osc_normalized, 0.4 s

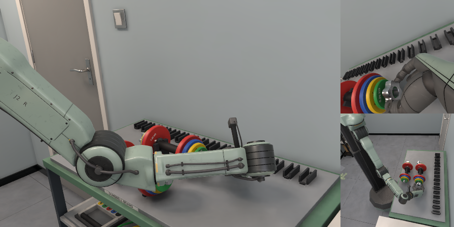R 618 161 83, -62 68 -39, 78 53 -33, 27, tips 23 24 149, 25 87 150, 8 54 76, -13 52 67. Base. Camera 387 -696 554, 13 93 -33, 98 -17 -8

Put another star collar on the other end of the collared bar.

[0.032, -0.044, 0.000, -0.028, 0.043, 0.000, 0.79, 0.000, 0.000, 0.000, 0.000, 0.000, 0.000, 0.000, 0.000, 0.000, 0.000, 0.000, 0.000, -0.001, 0.000, 0.003]
